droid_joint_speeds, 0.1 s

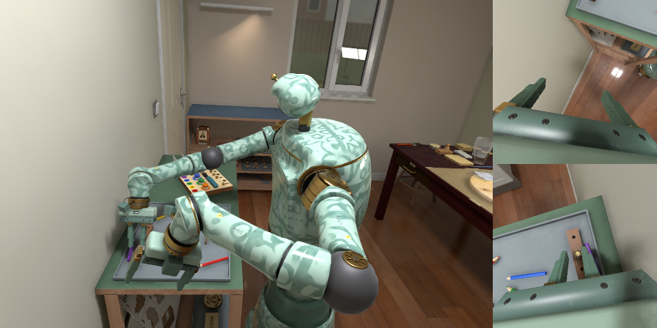R joints 80 -3 -68 43 -128 87 110, 611 63 68, 4 41 -91, 100 -9 0, 26. L joints 122 80 -106 118 110 -85 -18, 486 372 220, 42 -9 -90, -90 -16 -41, 105. Torso joints 300. Base. Camera 367 873 735, -11 -90 -41, -99 10 6

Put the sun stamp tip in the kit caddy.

[-0.01, -0.01, 0.00, -0.02, 0.00, -0.01, -0.01, 0.77, 0.00, 0.00, 0.00, 0.00, 0.00, 0.00, -0.01, 0.04, 0.000, 0.000, 0.000, 0.00]
